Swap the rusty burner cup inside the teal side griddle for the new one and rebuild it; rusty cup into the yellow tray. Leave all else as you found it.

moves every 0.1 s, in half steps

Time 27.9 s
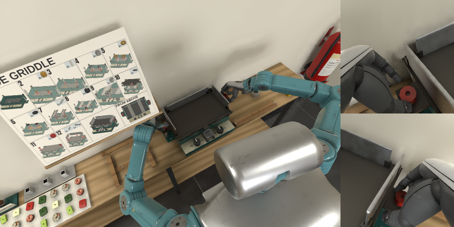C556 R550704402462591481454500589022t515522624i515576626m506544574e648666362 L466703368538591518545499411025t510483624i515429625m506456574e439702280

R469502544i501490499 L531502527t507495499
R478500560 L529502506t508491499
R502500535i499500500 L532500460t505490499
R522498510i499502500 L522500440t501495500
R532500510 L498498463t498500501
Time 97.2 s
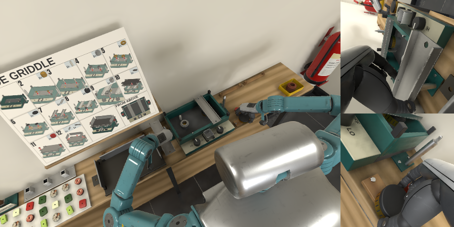C556 R575729386500600499427501568039t515510624i515584626m507543574e661664348 L467699349474582551411500454029t515485624i515425625m506455563e428696263

Rt500499500i500495500
R500500500i500495500
Ri500495500
Ri500495500
Rt500502500i500498500
Rt500506500i501495499m500500499
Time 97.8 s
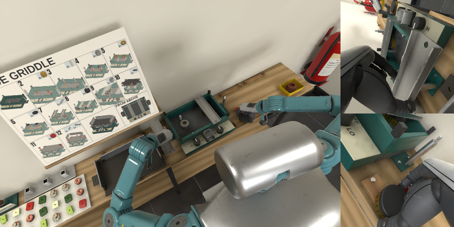C556 R575729386500600499427500568036t515509624i515577626m507543574e661664348 L467699349474582551411500454029t515485624i515425625m506455563e428696263

Rt501511500i502491499m500500497
R500496500t501513499i502489498
R496480501m500500497
R488456503t501513499i501487498m500500497
R478430504m500500497
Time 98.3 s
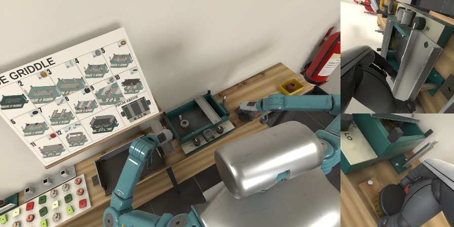C556 R575727386500600499427501568033t515512624i516576625m507543571e660663348 L467699350474582551411500454029t515485624i515425625m506455563e428696263

R466412504m500500497
R456406504500498500500e471488537
R447410503500496500500m500500497
R429432500500494500500
R409458495500494500500m500500497
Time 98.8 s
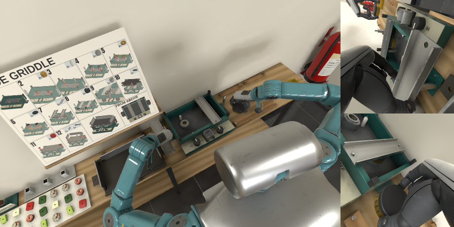C556 R561703387500600499425501566033t515511625i516576625m507543566e652661359 L467699350474582551411500454029t515485624i515425625m506455563e428696264

R398482492500492500500
R393494489500490500500
R394500487501488502500m500501498
R394500487501488502500
R395500489502490499500e398498538
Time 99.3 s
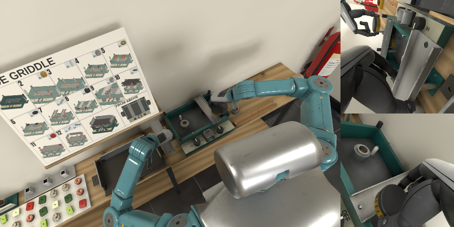C556 R533702384500600499419501559033t515511625i516576625m507544563e626663375 L467699349473582551411500454029t515485624i515425625m506455563e428696264

R393498489502490499500e398496529
R392498487501488502500e400498520
R394500487501488502500e404502513
R395500489501490502500e402500505
R399506489501490502500e406502498
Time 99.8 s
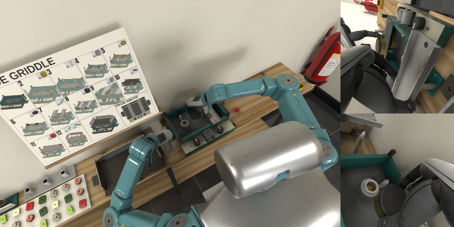C556 R505702381501600499414501551033t515511625i516576625m507544563e598662379 L467699350474582551411500454029t515485624i515425625m506455563e428696264

R424532491501492502500
R455558494502494501500
R483562499
R496546501
R500524500
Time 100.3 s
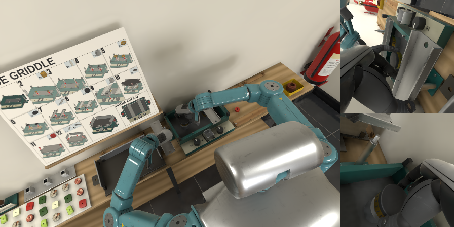C556 R493714379500600500412500547033t515511625i516576625m507544563e587669378 L467699350474582551411500454029t515485624i515425625m506455563e428696263

Rt502513499i500488498m500501500 Lt499484497
hold
hold
R503502503493500504500
R504506505486500508500
